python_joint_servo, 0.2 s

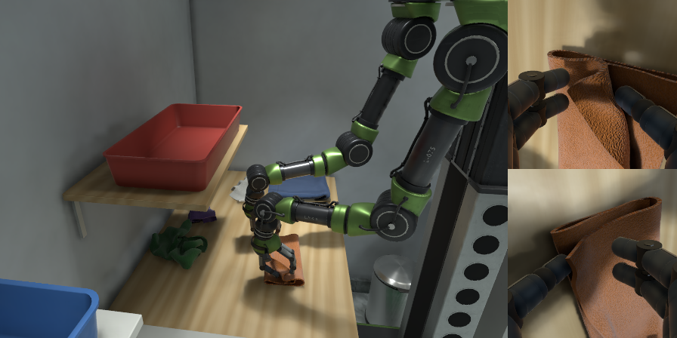R joints -14 13 67 -6 -71 -161, 475 -114 44, -49 0 -87, -87 8 49, 32, tips 0 -25 146, 12 24 147, -12 24 147. L joints -20 5 78 -6 -74 -157, 415 84 45, -49 1 -87, 87 4 -49, 37, tips 0 27 146, 12 -26 146, -12 -26 146. Torso joints 740. Base. Camera 390 936 806, 13 -89 -43, -99 -14 0
right.servo_j([-0.249, 0.234, 1.175, -0.098, -1.246, -2.806])
right.gripper.move(0.032)
right.move_thumb(0.000, -0.025, 0.146)
right.move_index(0.012, 0.024, 0.147)
right.move_middle(-0.012, 0.024, 0.147)
left.servo_j([-0.357, 0.090, 1.366, -0.101, -1.295, -2.734])
left.gripper.move(0.037)
left.move_thumb(0.000, 0.027, 0.146)
left.move_index(0.012, -0.026, 0.146)
left.move_middle(-0.012, -0.026, 0.146)
torso.move(0.740)
base.move(0.000, 0.000, 0.000)

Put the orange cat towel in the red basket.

right.servo_j([-0.252, 0.187, 1.253, -0.124, -1.167, -2.791])
left.servo_j([-0.366, 0.048, 1.424, -0.146, -1.207, -2.708])
left.gripper.move(0.036)
left.move_index(0.012, -0.027, 0.147)
left.move_middle(-0.012, -0.027, 0.147)
